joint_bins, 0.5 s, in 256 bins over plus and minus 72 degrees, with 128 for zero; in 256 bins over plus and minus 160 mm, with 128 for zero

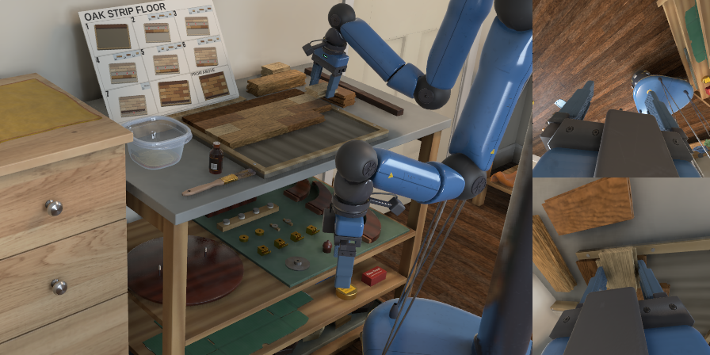R joints 27 5 119 -4 -112 105, 423 -409 871, 14 -14 -98, -71 68 -20, 57. L joints 39 7 108 0 -115 -39, 381 457 828, 0 0 -100, 0 -100 0, 94. Torso joints 641. Base. Camera 500 1690 1626, 3 -89 -45, -100 -7 7

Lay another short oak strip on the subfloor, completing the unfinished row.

111 108 145 124 130 144 127 128 128 128 128 128 128 255 128 128 128 128
